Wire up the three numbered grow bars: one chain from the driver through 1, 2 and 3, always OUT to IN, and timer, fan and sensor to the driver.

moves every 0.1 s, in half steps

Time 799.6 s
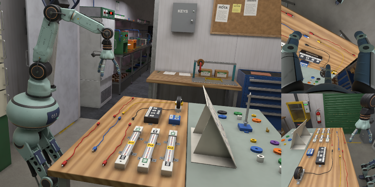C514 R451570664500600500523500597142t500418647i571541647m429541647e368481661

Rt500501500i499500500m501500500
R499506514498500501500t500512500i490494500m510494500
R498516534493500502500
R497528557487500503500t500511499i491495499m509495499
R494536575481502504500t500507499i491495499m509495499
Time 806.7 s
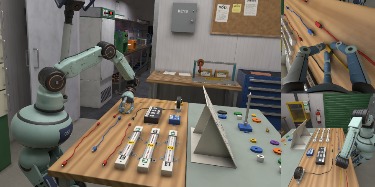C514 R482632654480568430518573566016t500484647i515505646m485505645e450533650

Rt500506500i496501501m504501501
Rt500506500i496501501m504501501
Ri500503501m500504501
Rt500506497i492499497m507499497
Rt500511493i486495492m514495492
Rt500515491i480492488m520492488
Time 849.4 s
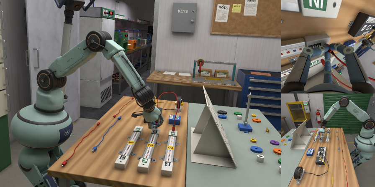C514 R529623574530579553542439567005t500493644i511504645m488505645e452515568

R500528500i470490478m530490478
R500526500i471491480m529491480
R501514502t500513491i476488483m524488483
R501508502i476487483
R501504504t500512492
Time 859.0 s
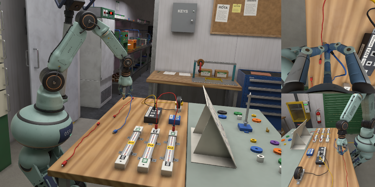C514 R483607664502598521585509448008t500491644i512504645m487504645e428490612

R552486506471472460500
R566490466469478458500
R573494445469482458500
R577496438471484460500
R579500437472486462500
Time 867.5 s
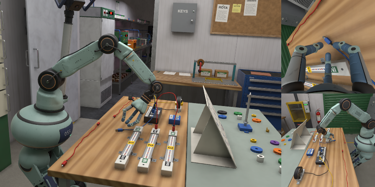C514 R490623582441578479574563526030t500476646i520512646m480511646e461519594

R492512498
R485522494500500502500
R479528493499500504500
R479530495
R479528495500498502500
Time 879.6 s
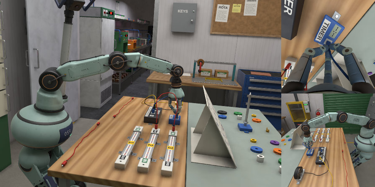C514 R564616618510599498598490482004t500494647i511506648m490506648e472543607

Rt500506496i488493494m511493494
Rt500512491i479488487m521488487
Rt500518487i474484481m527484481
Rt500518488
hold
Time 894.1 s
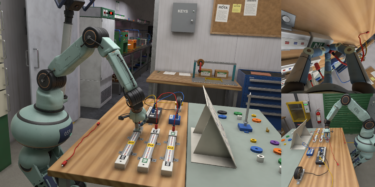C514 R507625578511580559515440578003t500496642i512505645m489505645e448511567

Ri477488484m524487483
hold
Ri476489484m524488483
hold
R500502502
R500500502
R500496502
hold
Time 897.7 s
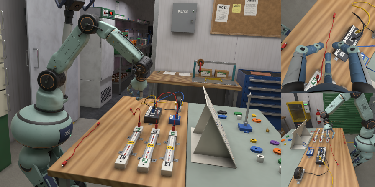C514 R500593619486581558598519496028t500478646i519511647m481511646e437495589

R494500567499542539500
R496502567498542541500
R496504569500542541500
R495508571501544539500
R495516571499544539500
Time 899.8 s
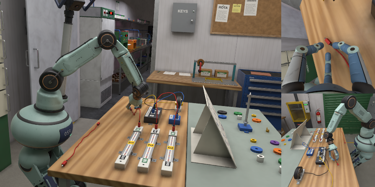C514 R495626666482567572516575435028t500478646i519511647m481511646e457514607

R492526525
R493526527
R492524525
R495520521
R496516516
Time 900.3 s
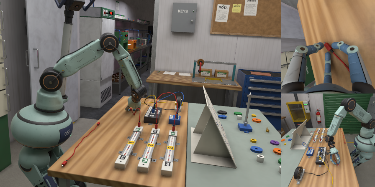C514 R494632672482567572516575435025t500478646i518508646m481508646e459518611

R497514512
R496512509t500505500i497501501m503501501
hold
Rt500505500i497503502
Rt500505500i497503502m503503502
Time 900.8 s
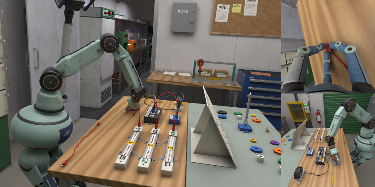C514 R493633673482567572516575435016t500483646i515504645m485505645e460519612

Rt500505500i496502502m503503502
Rt500505500i496502501m503502502
Rt500505500i499504501m500504501
Rt500501500i498504500m501504501
R500506502498500500500t500505497i491499496m508500497
Rt500510494i484495492m515496493
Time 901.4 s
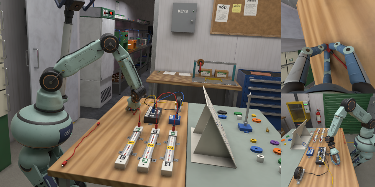C514 R493633673482567572516574435010t500488647i513503646m487503646e460519612

R500506502t500515492i480493489m520493489
Rt500514492
Rt500513493
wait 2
R500478500498500500500
R500448500495498497500
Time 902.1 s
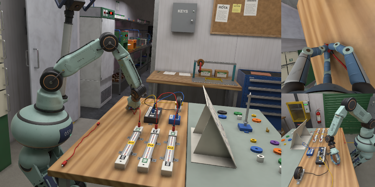C514 R493629673482568571517574434005t500493644i511503646m488503645e459517612

R496418493484494490500t500509495i480493488m519493489
R490402481471488483500
R479408458460484476500
R473428434453484474500
R478450419449482471500t500507496m520493488
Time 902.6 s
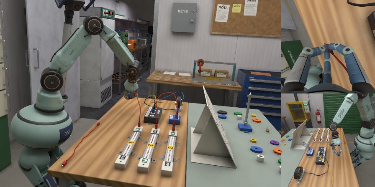C514 R489608661491589544537544418005t500493644i511503646m488503645e438496609

R492470414451480472500
R510482414449480471500
R526490418449482471500
R537496424449482471500
R547500425449482471500
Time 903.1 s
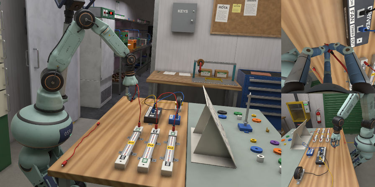C514 R495605638514599500557492418005t500493644i511503646m488503645e426488607

R556502429449482471500i479493487m521494487
R565504433449482471500
R584504448452482470500
R597508466455484473500t500506497m520494488
R591516481462486479500i479494487
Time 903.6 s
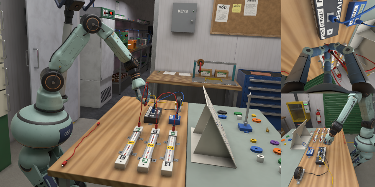C514 R517605623540585465560447440005t500493644i511503646m488504645e434494613

R574526493473490483500
R544536496486494490500m521494488
R517540498
R503528497
hold
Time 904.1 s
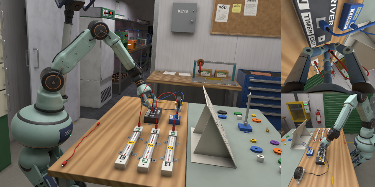C514 R525613622546579459559439448005t500493644i511503646m488504645e443502617

Ri478494487
R500500500m521495487
hold
R502502500t500505497i478495487
R501510502502500499500
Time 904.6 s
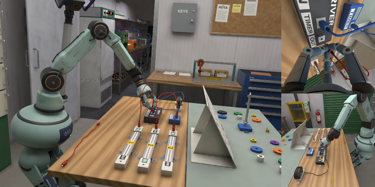C514 R525613622546579460559439448005t500493644i511503646m488504645e443502618

R501518502506500499500
R500518500506500499500t500505498
R500516500
R500514502
R500510500
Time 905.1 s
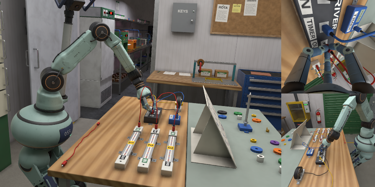C514 R525617623546580462559440446005t500493644i511503646m488504645e445504618

R500508500
R500508500m522495487
Rt500504498
hold
hold
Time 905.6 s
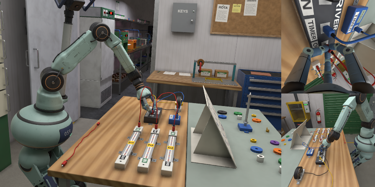C514 R525618623547580462559440446005t500493644i511504646m488505645e445504618

R500518498t500506497i474492482m526492483
R500530498t500509495i470490479m529490480
R500528498i470490478m529489479
Rt500512491i474487482m524486483
R503508497t500512492
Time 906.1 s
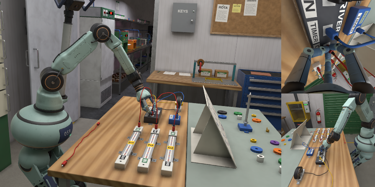C514 R525621623547580462558440446003t500496642i511505645m489506645e447506619

R503502497
Rm524488483
hold
hold
R502500499
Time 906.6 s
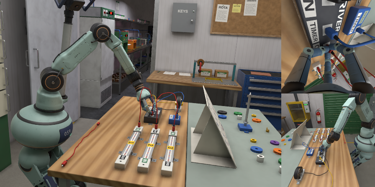C514 R525620623547580462559440446003t500495643i511504645m488505645e446505618

R500496500
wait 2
R500500500t500510494i480492487m519492488
R502502500t500503498i493497497m507497497
Rt500499500i501500500m499500500
Rt500497500i503501500m498501500
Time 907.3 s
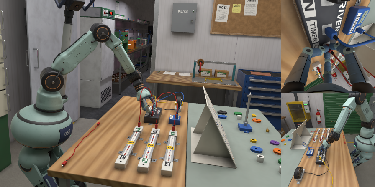C514 R525620623547580462559440446007t500493643i513504646m487505646e446505619

Rt500495500i504502500m496502500
Rt500487502i507506500m493506500
Rt500485503i506506501m492507501
Rt500490503i504505501m497504501
hold
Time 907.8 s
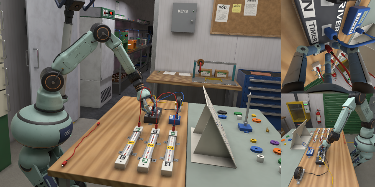C514 R526620623547580462559440446026t500482645i519510646m479511646e446505619

R493492504t500495502i500501500
R480474516t500494502i500501500
R464454522500496502500
R448438518498492508500t500500501
R437444489494486515500t500501500
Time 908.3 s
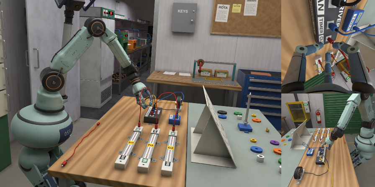C514 R516609627545581463563442449029t500477647i519511647m481511646e439498617

R433464443492480523500
R434482408492474527500
R436492398489470530500
R436496398488468534500
R437498403487466536500
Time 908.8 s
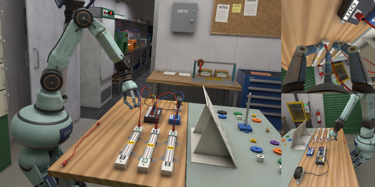C514 R498606602532588466588459476028t500478647i519511647m481511646e425487604

R438500405485464536500
R442500406485464536500
R442500406485462537500
R442500408484460539500
R442500408484460539500
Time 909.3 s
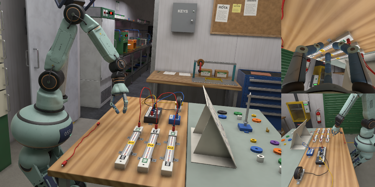C514 R481606576514591462599490514028t500478647i519511647m481511646e416484596

R443500410484462539500
R441500410484460539500
R441500410484460539500
R442500408482460539500
R441500410482460539500
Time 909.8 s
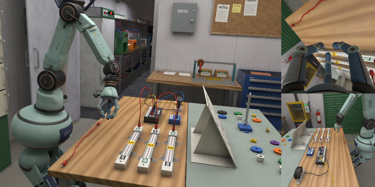C514 R466606554499588453586524545028t500478647i519511647m481511646e414483591

R440500405482460541500
R437500403482460539500
R435502400484460539500
R435502402485462537500
R435504400483464535500
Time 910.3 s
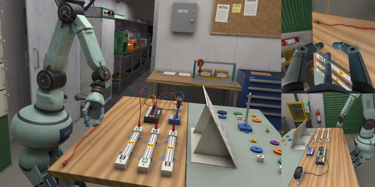C514 R447606525489577438545560566028t500478647i519511647m481511646e414484586

R434510398484466533500
R438524405487470528500
R447542413490474524500
R460556429491480520500
R477562443492486515500
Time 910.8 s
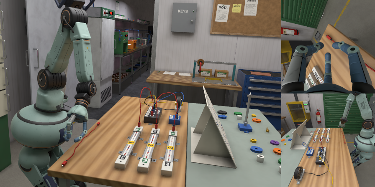C514 R433616502488569428513573567028t500478647i519511647m481511646e422490571

R489558460494492507500
R494548474
R498532483
R500514492
hold
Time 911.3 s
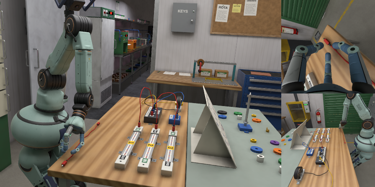C514 R432625496488567427511574566028t500478647i519511647m481511646e429499560

hold
R500510490500498500500
R501518478
R501522471502496500500
R499524471
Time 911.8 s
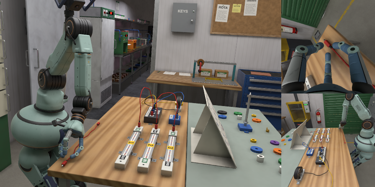C514 R432629491490567427509574567028t500478647i519511647m481511646e430501555

R498524475
R499520479
R499514485
R499512487
R498510491m499503501
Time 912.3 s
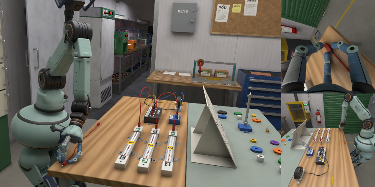C514 R432632487490567427509574567025t500478647i518507645m482507645e431505550

Rt500505500i497501502m503502502
Ri497502502m503502502
Rt500505500
Rt500505500i495501501m504501501
Rt500505500i495501501m505501501
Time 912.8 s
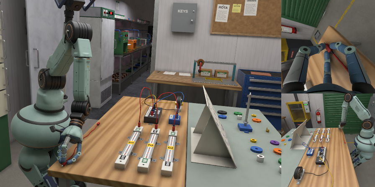C514 R431632487490567427509574567014t500485647i514504646m486505646e431506550

Rt500505500i495501501
Rt500505500i499503500m501503500
Rt500505500m500504500
Rt500501499i496502499m503502499
Rt500506496i489497495m510497496
Rt500511493i482493491m517493491
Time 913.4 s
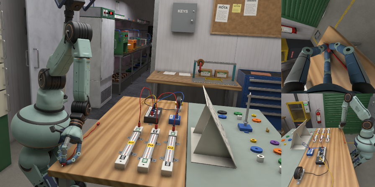C514 R431633487490567427509574567008t500490646i512503646m487504646e431506550

Rt500514492i479491488m521491488
Rm520492489
Rm520493489
Ri480493488
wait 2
R500478500500500500500
R502448500498502501500
R506424499490512508500t500509495i479492487m521493487
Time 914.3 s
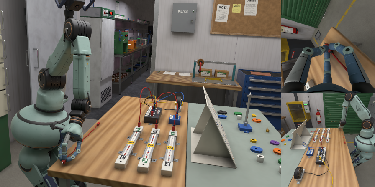C514 R432627487489567426509575566005t500493644i511503646m488503646e429502553

R513416499485520513500
R527422498487528513500
R538436497493534511500
R552452496502540507500
R559468494512542501500
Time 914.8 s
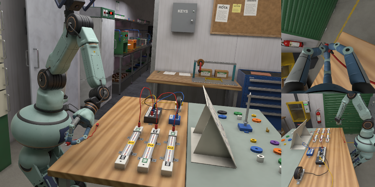C514 R439608486463559428518580557005t500493644i511503646m488503646e430498563

R563480495524542493500t500508496i479493487m522493487
R561488494532542485500
R555492493538538478500
R551496492541532473500
R547498491543526467500
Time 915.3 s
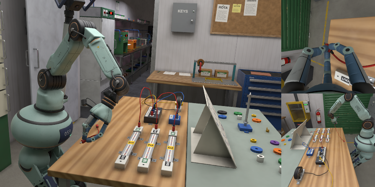C514 R455605485453582466550556566005t500493644i511503646m488504646e434504556

R546498490544522463500i478494488m521494488
R543498492542518463500
R543500492543512459500
R541502493541508456500t500507496i477493486m522493487
R539504493540506454500t500506497
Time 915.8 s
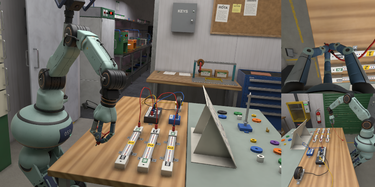C514 R468605485484598508571506570004t500494644i511504646m488504646e431510544

R541506491536502451500
R543508492534500451500m522494487
R543512494533500450500
R545518494530500452500i477494486
R538528495524500459500
